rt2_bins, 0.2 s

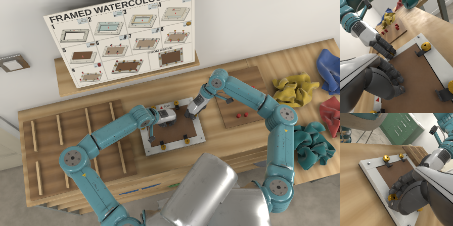R 515 -109 855, 0 0 -100, -34 94 0, 11, tips 12 34 123, 25 58 125, 6 62 125. L 503 19 852, 0 0 -100, -26 97 0, 6, tips 15 -36 124, 23 -57 125, 6 -57 125. Base. Camera 65 119 2159, 35 -9 -93, -25 -97 0

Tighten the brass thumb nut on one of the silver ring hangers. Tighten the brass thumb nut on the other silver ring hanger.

0 128 128 128 127 128 92 255 129 128 128 128 128 128 128 128 128 128 128 128 128 128 128 236 128 128 128 128 128 128 128 128 128 128 128 128
